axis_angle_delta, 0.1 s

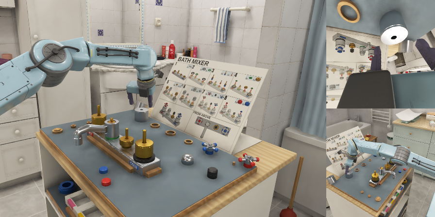R 794 203 891, 29 17 -94, -50 87 0, 70. Base. Camera 188 -541 1179, 64 70 -30, 75 -66 4

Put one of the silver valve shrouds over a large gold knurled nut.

position: 0.0 0.0 -0.2
base: 0.0 0.0 0.0
